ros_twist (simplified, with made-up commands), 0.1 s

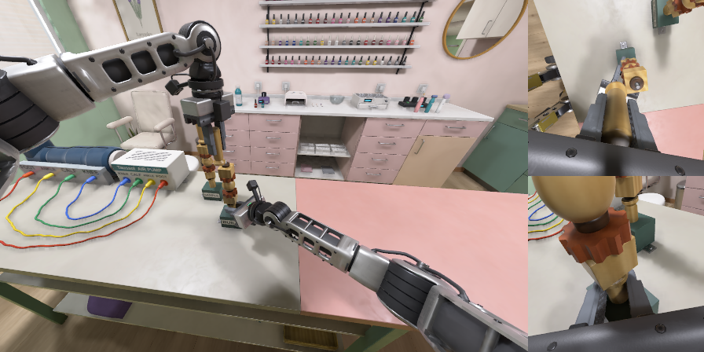R 550 171 76, 48 77 -42, 85 -52 0, 24. L 514 173 325, 0 0 -100, 91 -40 0, 25. Base. Head 6 36. Camera 127 10 524, 81 9 -58, 11 -99 0

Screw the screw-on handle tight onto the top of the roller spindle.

right_twist: {linear: {x: 0.000, y: 0.000, z: 0.000}, angular: {x: 0.00, y: 0.00, z: 0.00}}
right_gripper: {position: 0.000}
left_twist: {linear: {x: 0.000, y: 0.000, z: 0.000}, angular: {x: 0.00, y: 0.00, z: 0.00}}
left_gripper: {position: 0.000}
cmd_vel: {linear: {x: 0.000, y: 0.000}, angular: {z: 0.00}}
head: {pan: 0.00, tilt: 0.00}
